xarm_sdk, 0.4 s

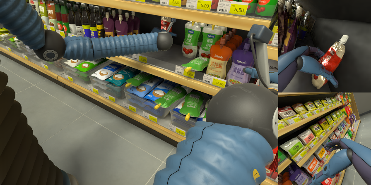R 797 -17 657, 45 86 -26, 89 -46 0, 116, tips 15 -27 139, 23 111 142, 6 111 142, -11 111 137. L 766 765 481, 67 68 -28, 70 -71 -4, 81, tips 14 8 141, 23 -88 143, 6 -89 142, -10 -90 137. Camera 468 -317 866, 10 81 -58, 99 -13 -2
right.set_servo_cartesian([797.5, -17.4, 657.0, -179.3, -75.1, 61.8])
right.set_gripper_position(850)
right.move_thumb(15.0, -27.0, 138.7)
right.move_index(23.0, 110.7, 142.2)
right.move_middle(6.1, 111.0, 142.1)
right.move_ring(-10.5, 111.5, 137.5)
left.set_servo_cartesian([765.7, 764.8, 480.7, -171.9, -73.7, 37.0])
left.set_gripper_position(594)
left.move_thumb(14.5, 7.8, 141.2)
left.move_index(23.4, -88.0, 142.6)
left.move_middle(6.0, -89.0, 142.3)
left.move_ring(-10.5, -89.9, 137.4)

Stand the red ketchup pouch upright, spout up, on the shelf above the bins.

right.set_servo_cartesian([797.5, -17.4, 657.0, -179.5, -75.2, 62.0])
left.set_servo_cartesian([765.7, 764.8, 480.9, -172.0, -73.7, 37.1])
left.set_gripper_position(573)
left.move_thumb(14.6, 5.8, 141.1)
left.move_index(23.4, -88.2, 142.6)
left.move_middle(6.0, -88.0, 142.3)
left.move_ring(-10.5, -89.1, 137.6)
